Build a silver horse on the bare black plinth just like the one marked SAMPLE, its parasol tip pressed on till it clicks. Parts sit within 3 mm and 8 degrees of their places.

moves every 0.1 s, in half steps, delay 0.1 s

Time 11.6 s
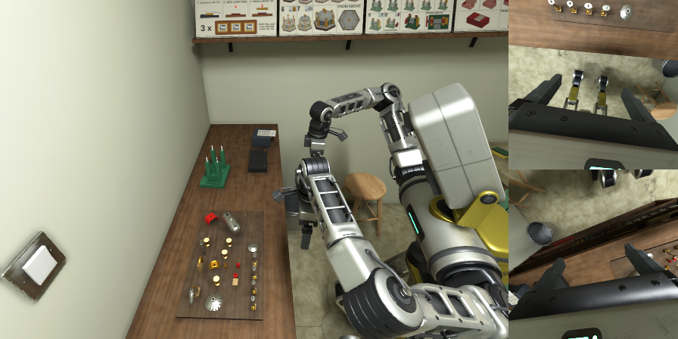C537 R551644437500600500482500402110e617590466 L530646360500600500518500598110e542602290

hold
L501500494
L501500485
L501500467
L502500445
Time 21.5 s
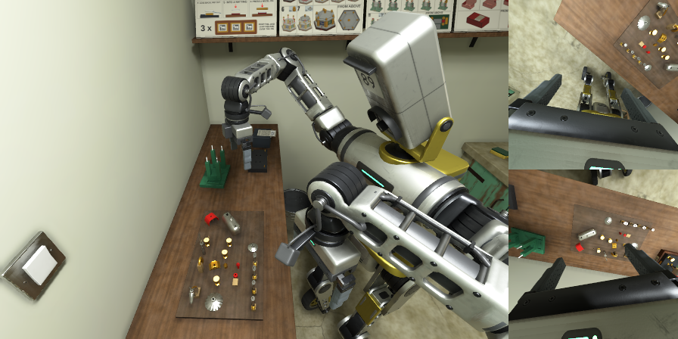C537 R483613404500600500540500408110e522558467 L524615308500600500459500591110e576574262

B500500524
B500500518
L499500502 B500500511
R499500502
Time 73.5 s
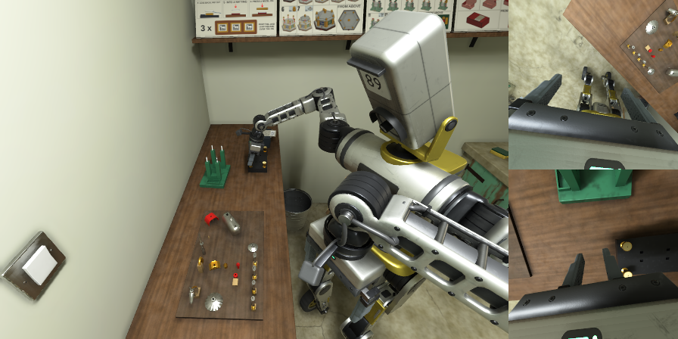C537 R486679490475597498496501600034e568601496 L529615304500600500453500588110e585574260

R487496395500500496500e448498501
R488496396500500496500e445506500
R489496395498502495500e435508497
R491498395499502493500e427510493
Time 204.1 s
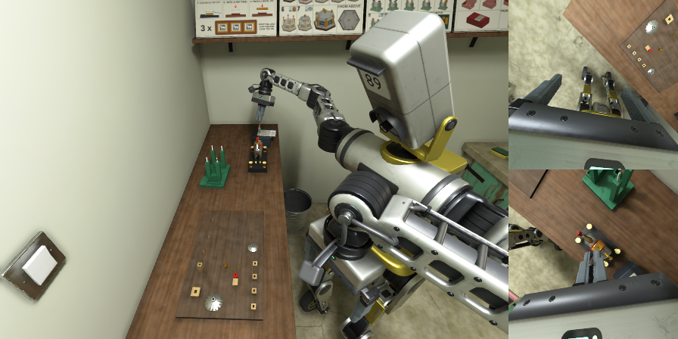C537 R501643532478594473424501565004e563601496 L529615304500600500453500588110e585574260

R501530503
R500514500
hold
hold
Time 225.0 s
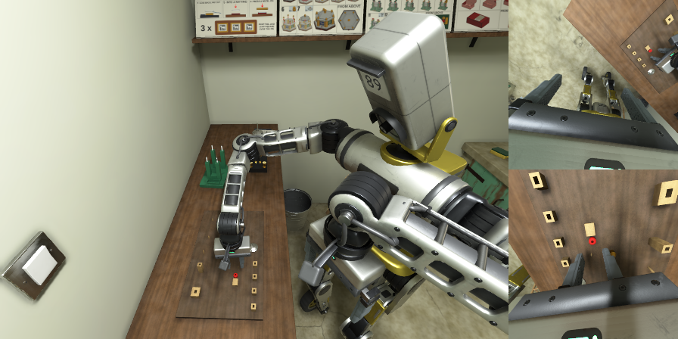C537 R476695361501600500400501494034e487619430 L529615304500600500453500588110e585575260

R498508490
hold
hold
R499508502499498502494
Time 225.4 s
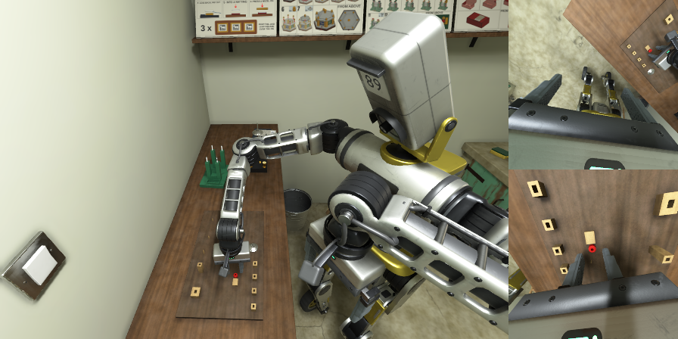C537 R475697359500600501400500493034e487620426 L529615304500600500453500588110e585575260

R500516500
R502522501498498499500
R500524500
R500520500
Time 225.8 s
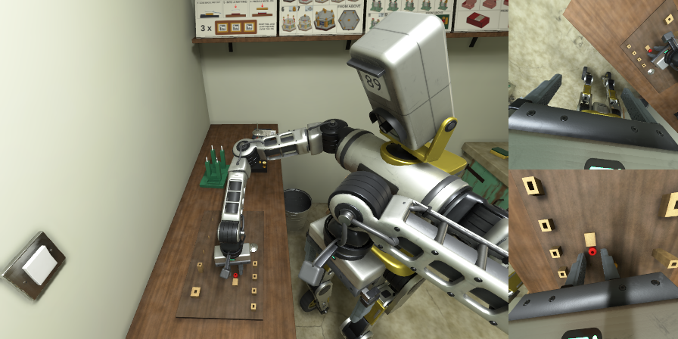C537 R475701359500600500400500491028e488622426 L529615304500600500453500588110e585575260

R502514501
R500508500
hold
hold
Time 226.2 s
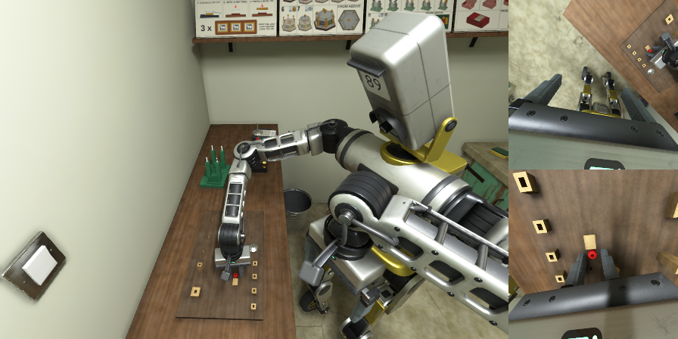C537 R476703359500600500400500491028e488624426 L529615304500600500453500588110e585575260

R500500500500500500494
hold
R500500500500500500494
hold
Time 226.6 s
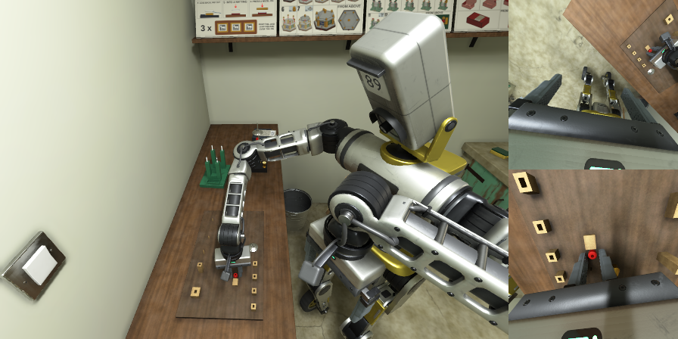C537 R476704359500600500400500491016e488624426 L529615304500600500453500588110e585575260

R500500500500500500494
hold
hold
hold
R500492500499502502495
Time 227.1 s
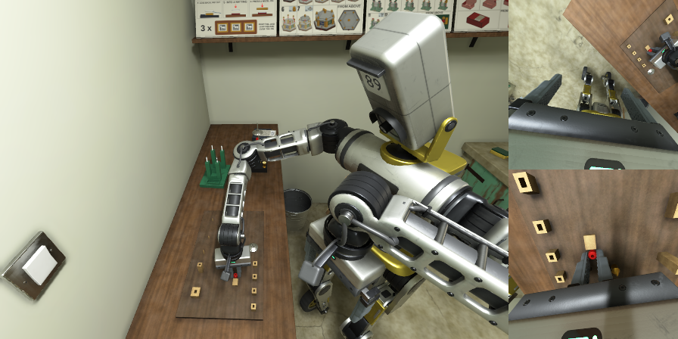C537 R476704359500600500400500491014e488624426 L529615304500600500453500588110e585575260

R500486500
R500478500
R500472504
R502462523503500499500
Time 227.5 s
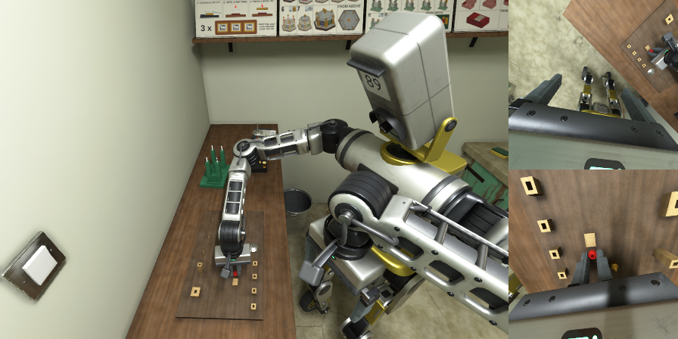C537 R476700359499600499400499492014e488622427 L529615304500600500453500588110e585575260

R506452547e499466553
R510450571e505464576
R511454590e515468592
R512456597e525470599
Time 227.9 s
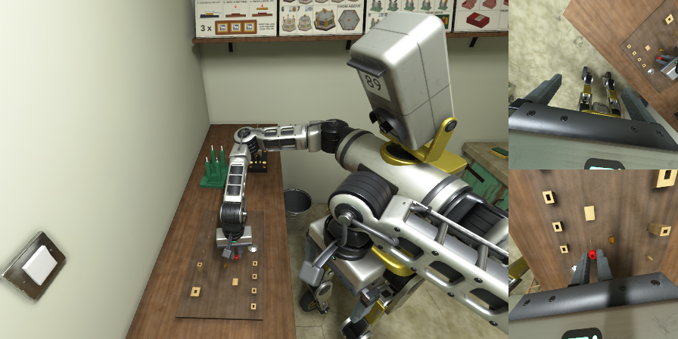C537 R477690371499600500400499492014e488616437 L529615304500600500453500588110e585575260

R513458600e534472599
R513460600e544476597
R513462600e552476594
R513464600
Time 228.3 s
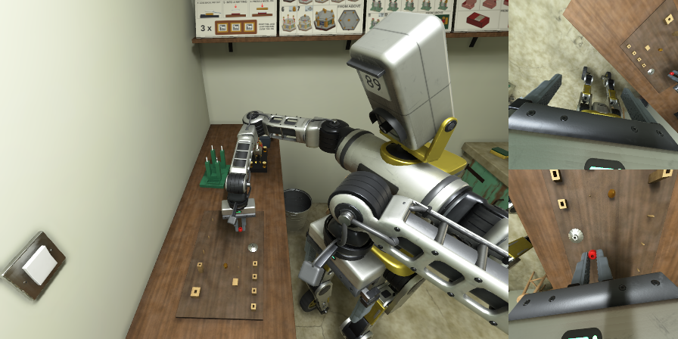C537 R480680394499600500400499492014e496610459 L529615304500600500453500588110e585575260

R513464600
R512464602
R512466602
R512466602500500500500
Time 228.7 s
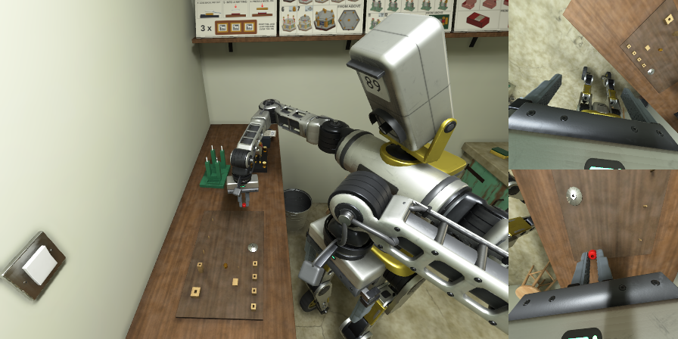C537 R483672416500600500400500492014e511606479 L529615304500600500453500588110e585575260

R511466601
R512468602
R513468600
R512468602
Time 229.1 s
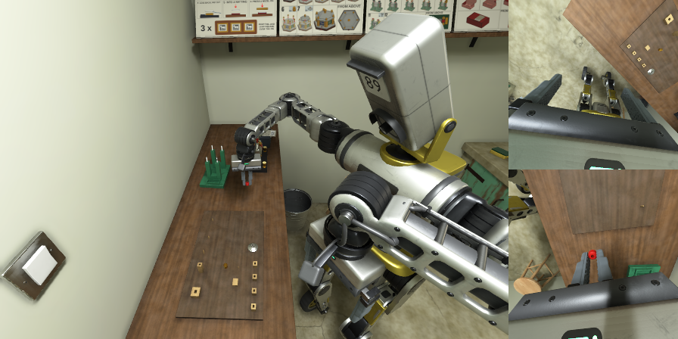C537 R486664439499600500400499492014e532605491 L529615304500600500453500588110e585575260

R512468602
R511470601e573502516
R511470601e565508508
R512470604e557504506
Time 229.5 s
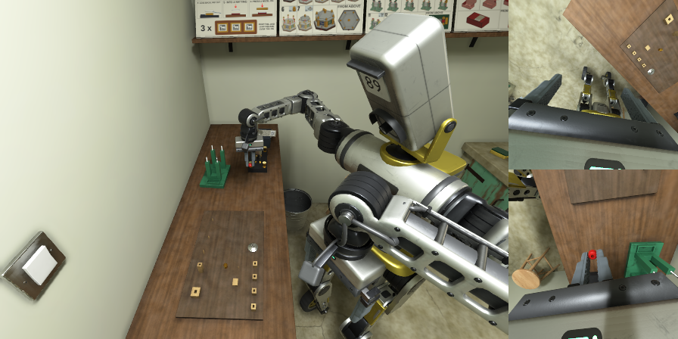C537 R489657461499600500400499492014e551604496 L529615304500600500453500588110e585575260

R513470605e548502501
R513470605e536502500
R512472602e531496500
R512474602e521498499
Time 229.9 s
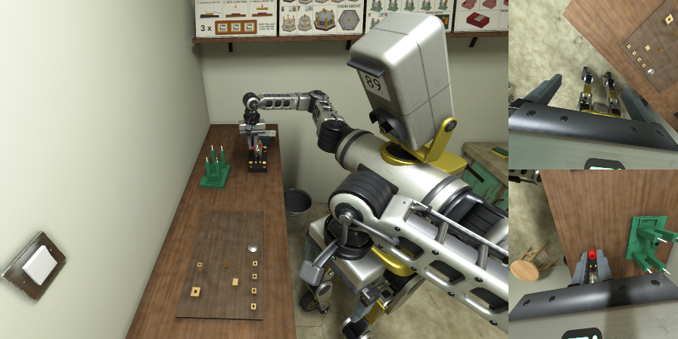C537 R492650485500600499400499492014e562605497 L529615304500600500453500588110e585575260

R512472604e514484498 Le500500500
R512474604e507472499
R512474604
R512476604
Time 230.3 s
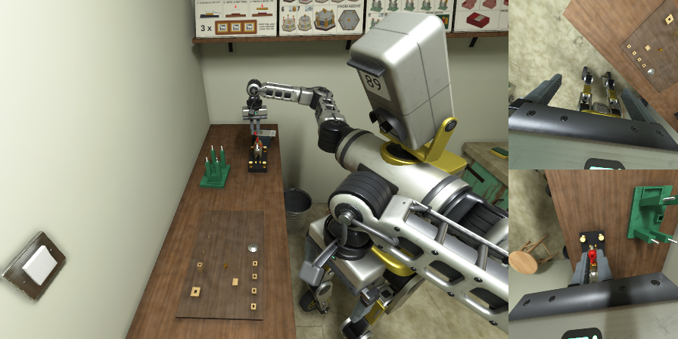C537 R496644507500600499400500492014e566602496 L529615304500600500453500588110e585575260

R511478601
R510484589
R508490575
R504498551
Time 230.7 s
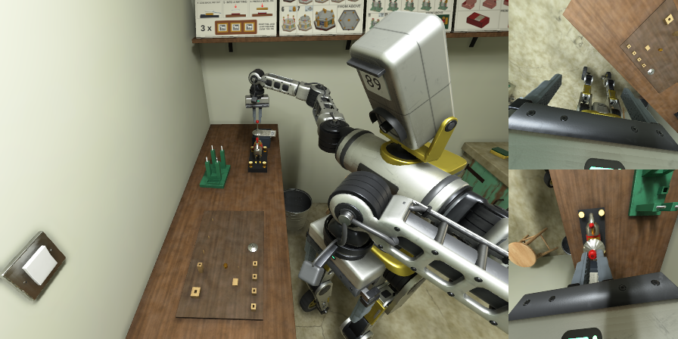C537 R499640528500600499400499492014e562599496 L529615304500600500453500588110e585575260

R501504530
hold
R499502502
hold
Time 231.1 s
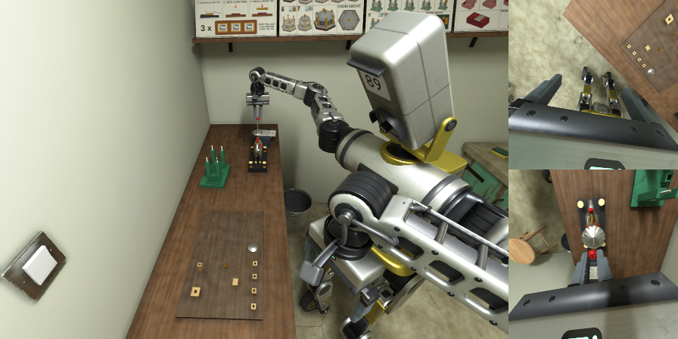C537 R499640534500600500400500492014e559598496 L529615304500600500453500588110e585575260

R500500500
hold
R496506494
R494514490
R496518494e502514501
R499520497
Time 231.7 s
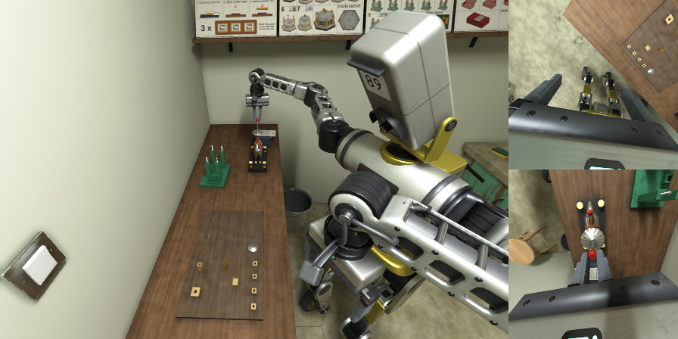C537 R498642533500600500400500492014e560598496 L529615304500600500453500588110e585575260

R500524500
R500526500
R500530500
R500534500
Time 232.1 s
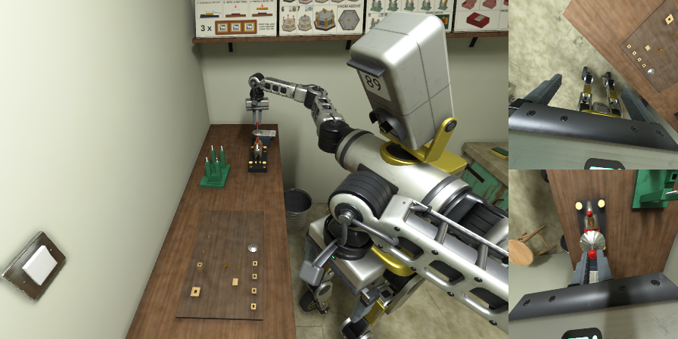C537 R498647533500600500400500492014e560601497 L529615304500600500453500588110e585575260

R500528500
R500520500
hold
hold
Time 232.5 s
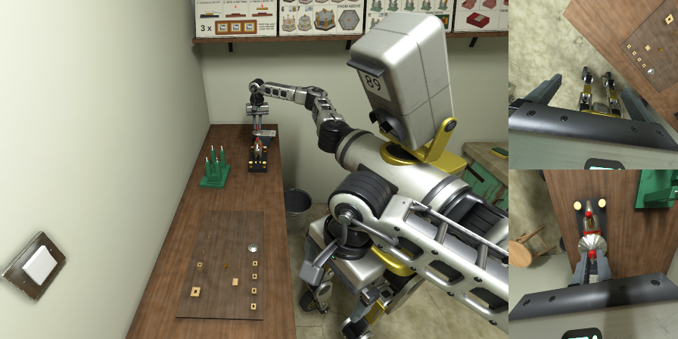C537 R498653533500600500400500492014e561602497 L529615304500600500453500588110e585575260

hold
R500504500501500498510
R500504500500500500509
hold
R500498500500500500500
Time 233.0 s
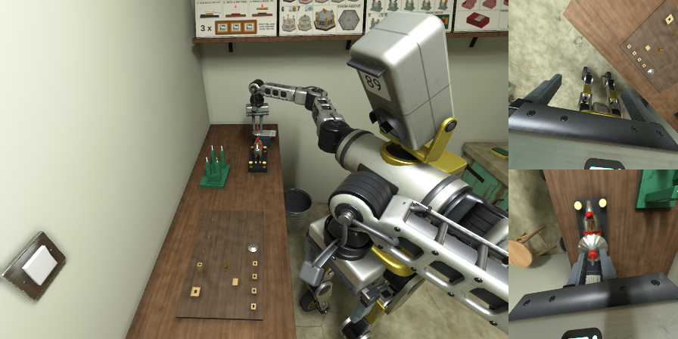C537 R498654533500600500400500492023e561602497 L529615304500600500453500588110e585575260

R500496500
R498484499
R500468500
R500450500
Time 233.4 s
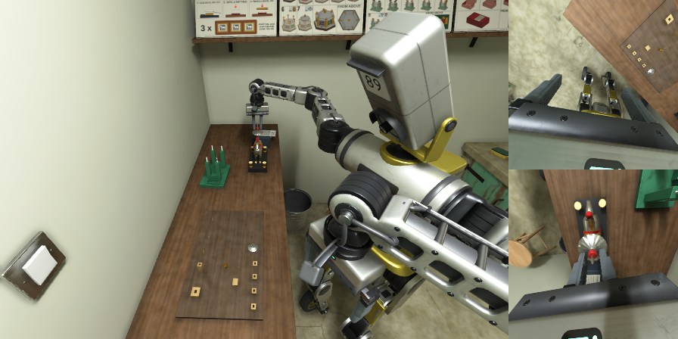C537 R498652533500600500400500492023e561602497 L529615304500600500453500588110e585575260

R499440497500500500511e491488500
R498454477498502499500
R498478450496502498500e516490499
R498500423494504499500e528482498
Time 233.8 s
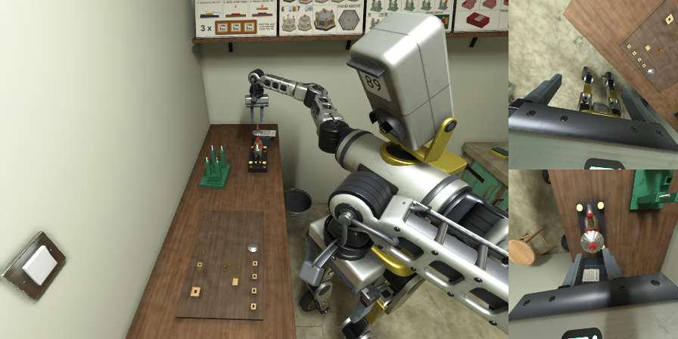C537 R498641530500600499400500493034e560599496 L529615304500600500453500588110e585575260

R497514405494506499500e532494498
R496522398494506499500
R496528395491504500500
R497532396491504500500
